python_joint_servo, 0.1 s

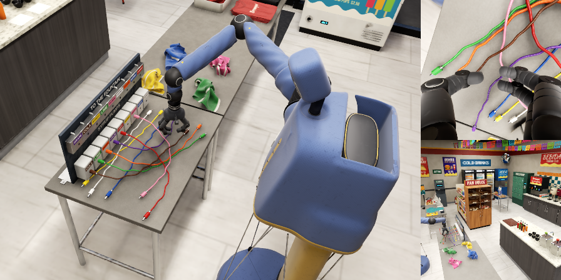R joints 98 50 -116 111 -70 -4 122, 687 -324 89, 1 -2 -100, 89 46 0, 26, tips 0 -25 159, 15 24 160, -15 24 160. Torso joints 762. Base. Camera 150 1082 1547, 16 -69 -71, -95 -30 8
arm.servo_j([1.707, 0.868, -2.029, 1.941, -1.226, -0.070, 2.134])
arm.gripper.move(0.026)
arm.move_thumb(0.000, -0.025, 0.159)
arm.move_index(0.015, 0.024, 0.160)
arm.move_middle(-0.015, 0.024, 0.160)
torso.move(0.762)
base.move(0.000, 0.000, 0.000)

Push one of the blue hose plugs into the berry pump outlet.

arm.servo_j([1.694, 0.765, -2.024, 1.913, -1.214, -0.083, 1.896])
arm.move_thumb(0.000, -0.026, 0.159)
torso.move(0.769)
